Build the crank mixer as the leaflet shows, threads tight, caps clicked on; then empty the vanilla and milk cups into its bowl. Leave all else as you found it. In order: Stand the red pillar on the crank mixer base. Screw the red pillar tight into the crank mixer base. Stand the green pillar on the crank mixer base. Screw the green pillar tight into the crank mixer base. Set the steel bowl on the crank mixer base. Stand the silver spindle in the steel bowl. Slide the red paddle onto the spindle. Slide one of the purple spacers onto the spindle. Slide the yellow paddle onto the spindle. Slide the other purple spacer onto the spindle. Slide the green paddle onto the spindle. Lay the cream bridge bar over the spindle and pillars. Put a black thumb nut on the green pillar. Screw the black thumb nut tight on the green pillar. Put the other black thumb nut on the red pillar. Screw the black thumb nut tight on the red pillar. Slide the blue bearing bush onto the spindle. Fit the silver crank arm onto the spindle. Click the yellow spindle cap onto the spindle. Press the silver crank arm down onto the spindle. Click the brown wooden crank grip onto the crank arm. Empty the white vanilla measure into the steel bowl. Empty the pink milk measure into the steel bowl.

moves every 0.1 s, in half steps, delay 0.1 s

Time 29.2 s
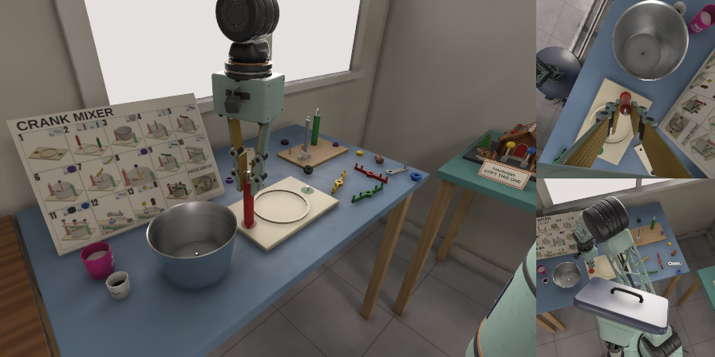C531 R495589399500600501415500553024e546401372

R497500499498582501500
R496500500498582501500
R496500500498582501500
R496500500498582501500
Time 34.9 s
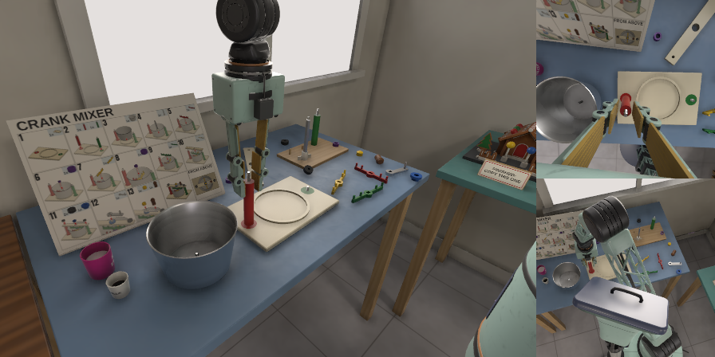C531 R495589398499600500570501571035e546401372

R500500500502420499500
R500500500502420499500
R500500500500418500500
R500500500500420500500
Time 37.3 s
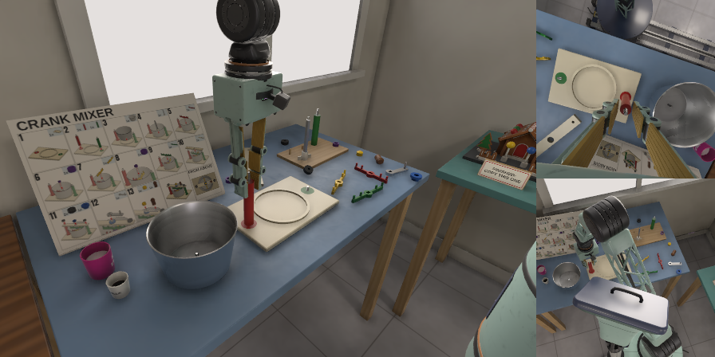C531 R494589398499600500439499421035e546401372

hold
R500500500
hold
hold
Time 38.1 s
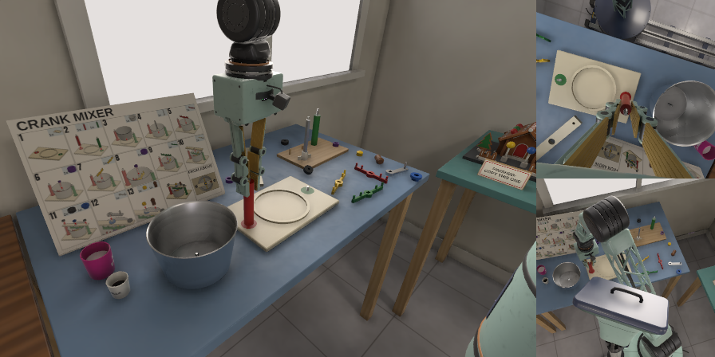C531 R495589399499600500431499428024e546401372

R500500500500580500500
R500500500498580501500
R499500498498580501500
R499500498498582501500
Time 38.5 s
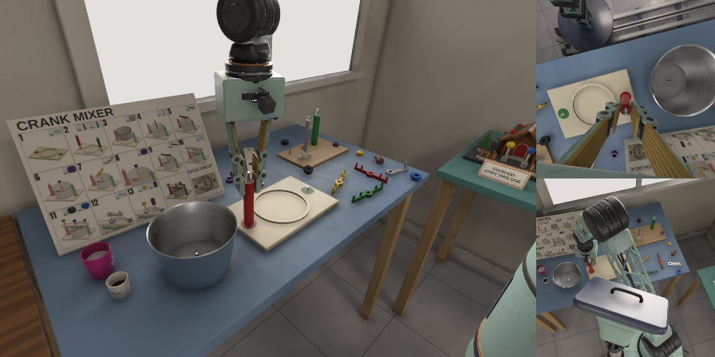C531 R495589399499600501402499479024e546401372

R499500498498582501500
R497500499498582501500
R497500499498582501500
R497500499498580501500
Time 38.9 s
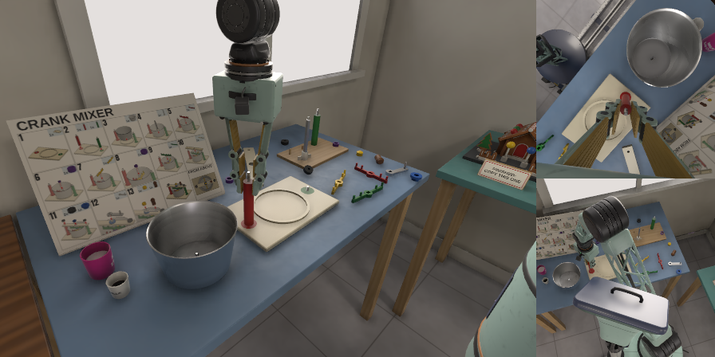C531 R495589399500600501408499539024e546401372

R497500499498580501500
R497500499498582504500
R496500500498582504500
R496500500498580501500
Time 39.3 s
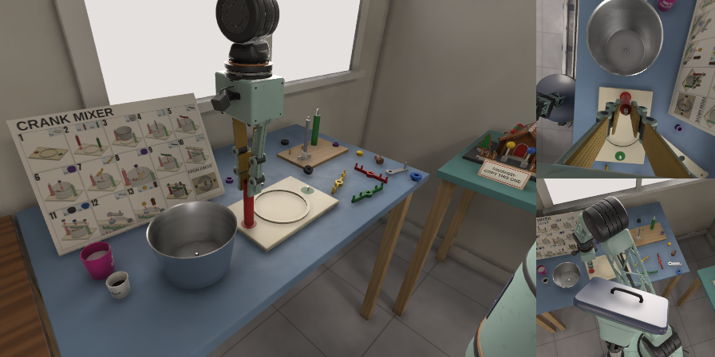C531 R495589398500600501440499580024e546401372

R496500500498582501500
R496500500498582501500
R494500502499582503500
R494500502499582503500
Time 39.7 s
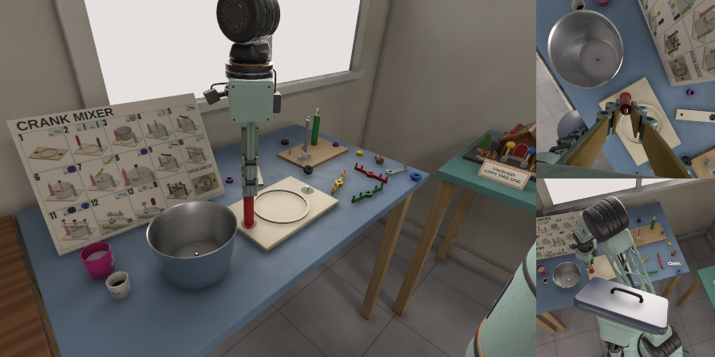C531 R495589398500600501505499600024e546401372

R494500502499582503500
R495500503499580503500
R495500503499580503500
R495500503499582503500
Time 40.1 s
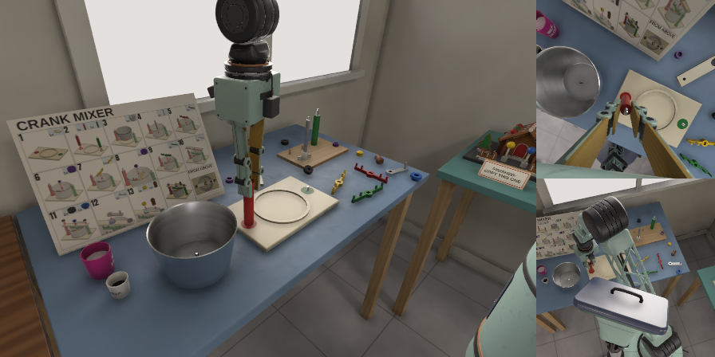C531 R495589398500600500561500579024e546401371

R495500503499582503500
R495500503499582503500
R496500505499582503500
R496500505499580503500
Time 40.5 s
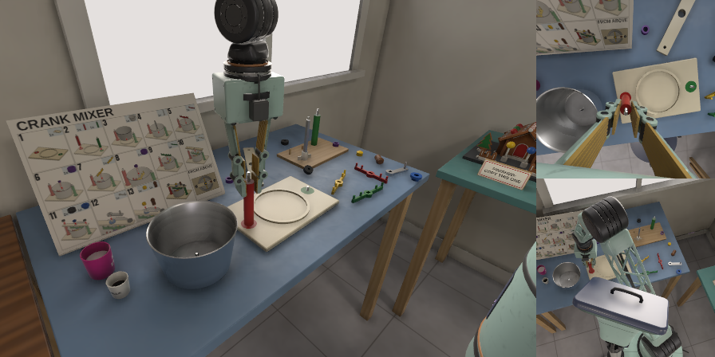C531 R495589398501600500595499530024e546401372

R498500504499580503500
R498500504500582504500
R498500504502582503500
R498500504501582502500
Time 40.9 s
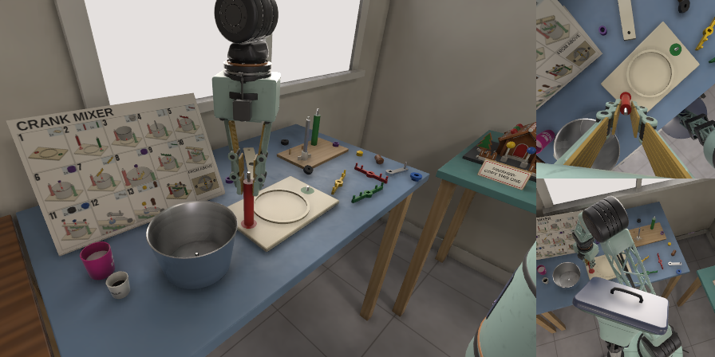C531 R495589398500600500597500478024e546401372

R499500506501580502500
R500500504501580502500
R500500504501582502500
R499500503501582502500
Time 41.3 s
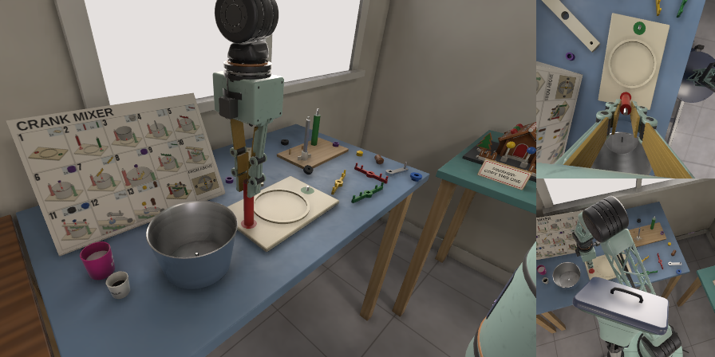C531 R495589398500600500567500426024e546401372

R499500503501582502500
R501500502501582502500
R501500502501582502500
R501500502500582500500
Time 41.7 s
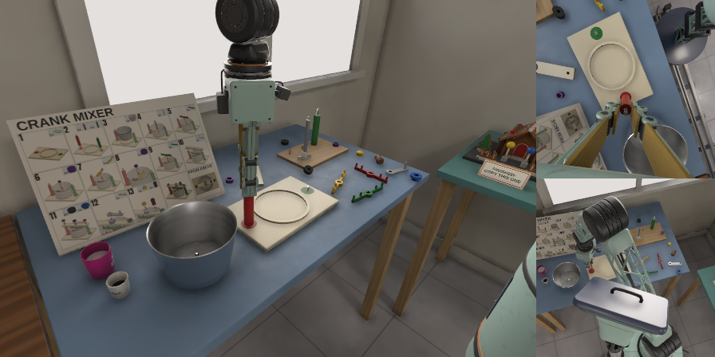C531 R494589398499600500505500400024e546401372

R501500502500562500500
R501500502500530500500
hold
hold
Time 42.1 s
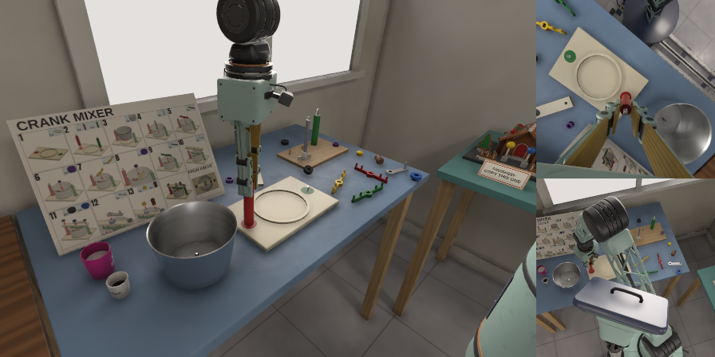C531 R494589398499600500469500405024e546401372

R500500500500500500500
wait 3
R500500500500500500511
hold
hold
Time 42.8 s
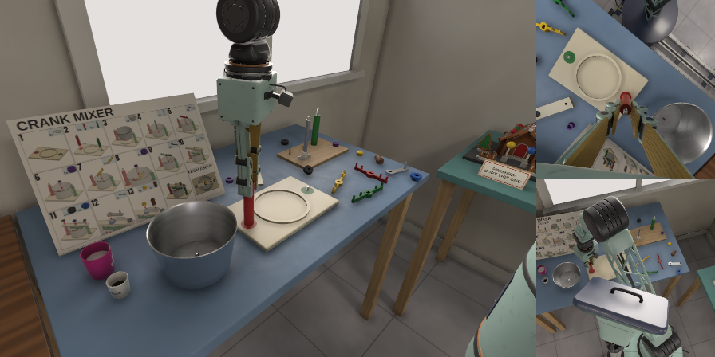C531 R494589398499600500469500405024e546401372

hold
R500500500500498500500
R500500500500472500500
R500500500500440500500
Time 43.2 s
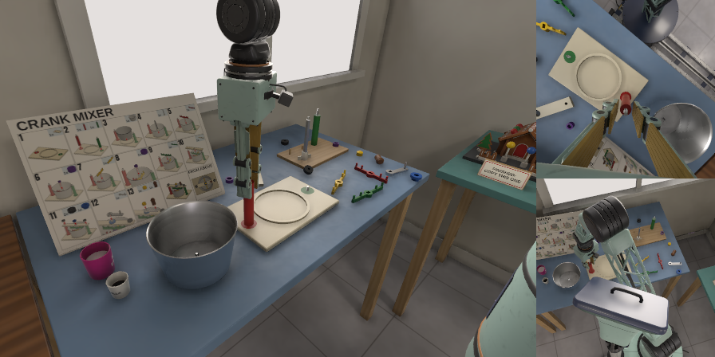C531 R494589398499600500471500404035e546401372

R501500502500422500500
R501500502502418499500
R500500500502418499500
R499500498500418500500
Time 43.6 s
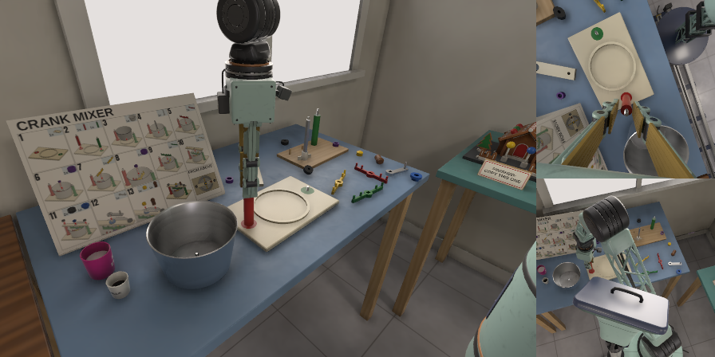C531 R495589399499600500528501404035e546401372

R500500500500420500500
R500500500500420500500
R500500500500418500500
R500500500500418500500
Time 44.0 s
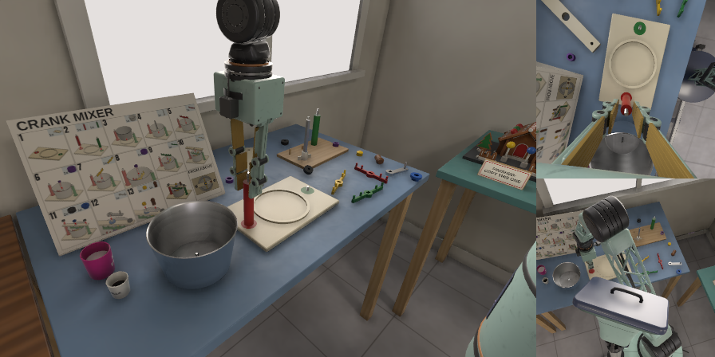C531 R494589398499600500582501443035e546401372

R500500500502420499500
R500500500503420501500
R500500500500420500500
R500500500500420500500
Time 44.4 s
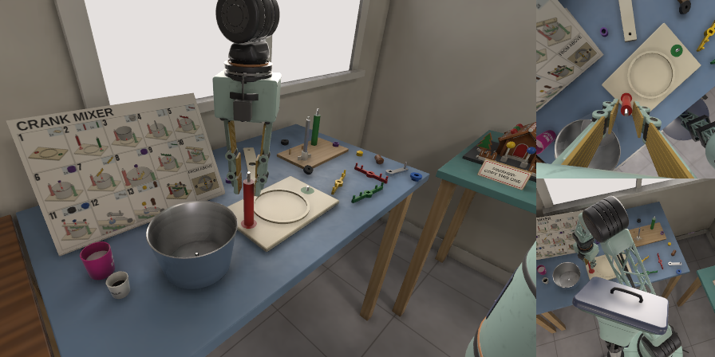C531 R495589398499600500600501501035e546401372

R500500500500418500500
R502500499500418500500
R501500502502420499500
R500500500502420499500
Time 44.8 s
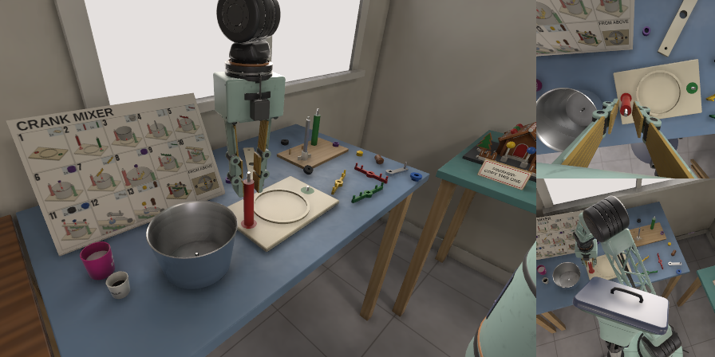C531 R495589398499600500586501551035e546401372

R500500500500418500500
R500500500500418500500
R500500500500420500500
R499500498501420502500
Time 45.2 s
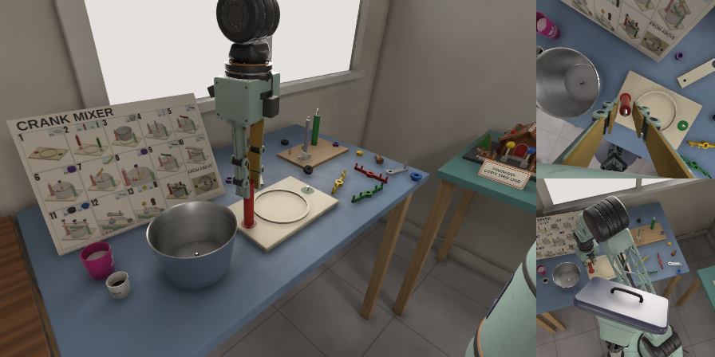C531 R495589398499600500534500594035e546401372

R500500500501418502500
R500500500502418499500
R500500500502418499500
R500500500502418499500
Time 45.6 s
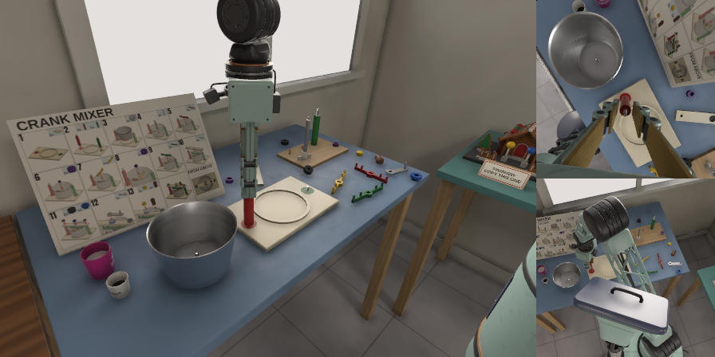C531 R494589398499600500482500598035e546401372

R501500502500420500500
R500500500500420500500
R500500500500420500500
R500500500500418500500
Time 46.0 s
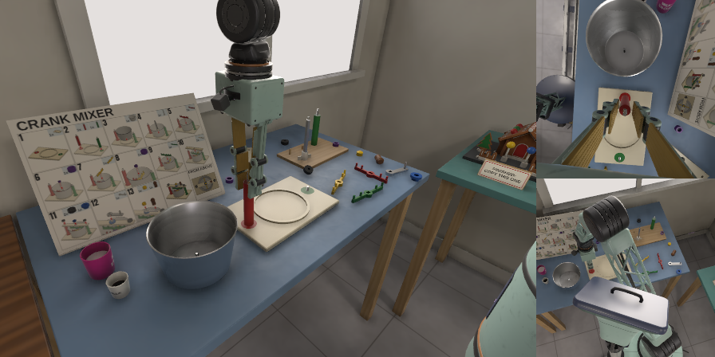C531 R495589398499600500424499565035e546401372

R500500500500418500500
R500500500503418501500
R500500500503420501500
R500500500500420500500
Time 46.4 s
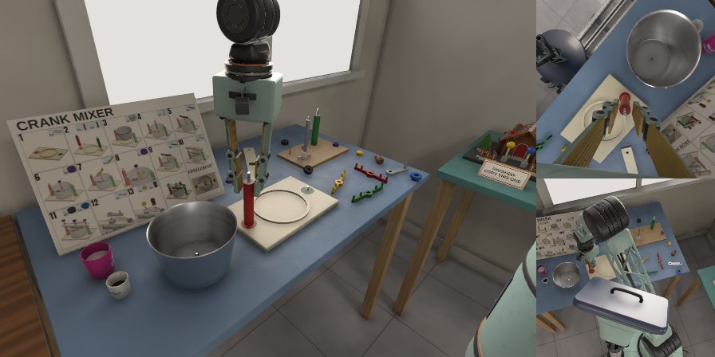C531 R495589398499600501400499509035e546401372

R500500500500420500500
R500500500500418500500
R500500500502418499500
R498500501502420499500
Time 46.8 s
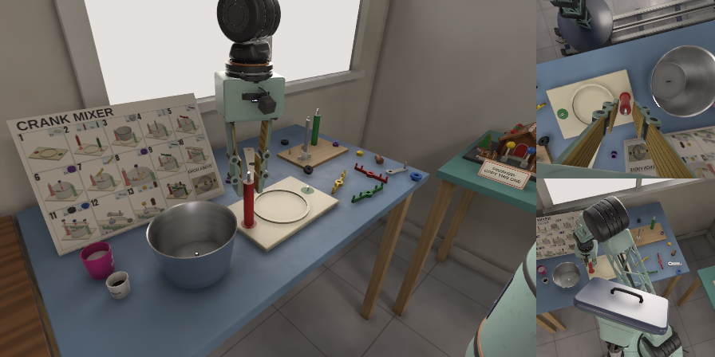C531 R495589399499600500413499450035e546401372

R500500500500422500500
R500500500500446500500
R500500500500478500500
hold
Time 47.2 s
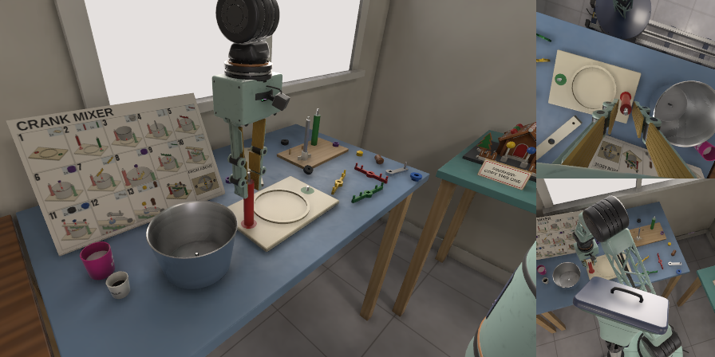C531 R494589398499600500439500421035e546401372

R501500502500502500478
hold
hold
hold
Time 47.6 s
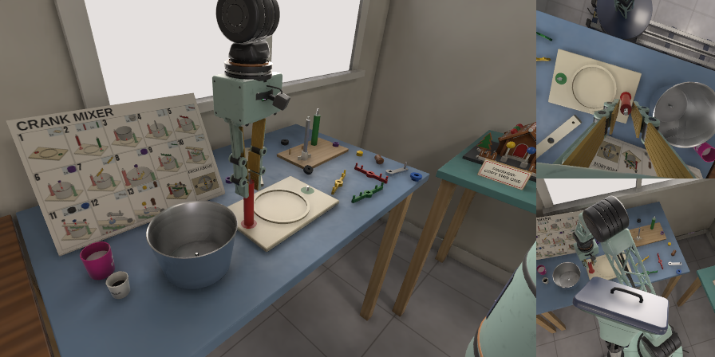C531 R495589399499600500439500421025e546401372

hold
hold
R500500500500502500500
R500500500500526500500
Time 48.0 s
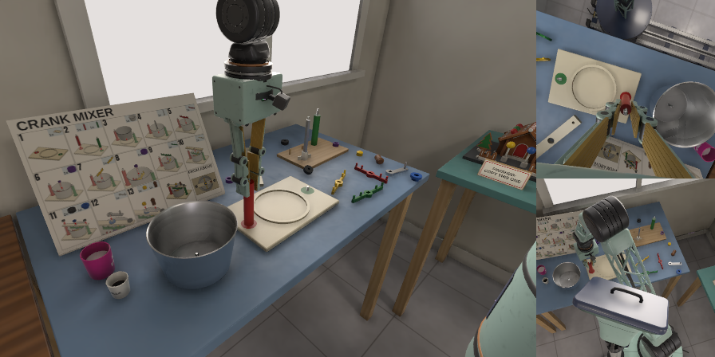C531 R495589399499600500438500421024e546401372

R500500500500560500500
R500500500498578501500
R500500500498580501500
R499500498498582501500
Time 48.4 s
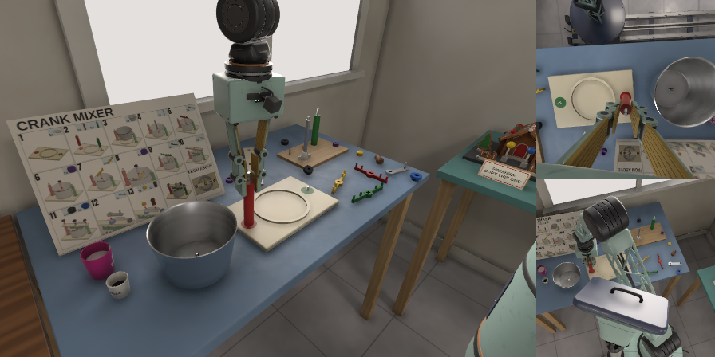C531 R495589399499600500408500461024e546401372

R499500498498582501500
R499500498498580501500
R499500498498582501500
R497500499498582501500
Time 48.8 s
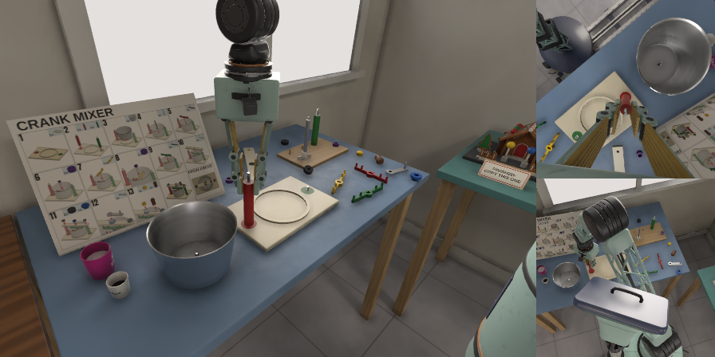C531 R495589399500600501402500521024e546401372

R497500499498582501500
R497500499499582503500
R497500499499582503500
R496500500499580503500
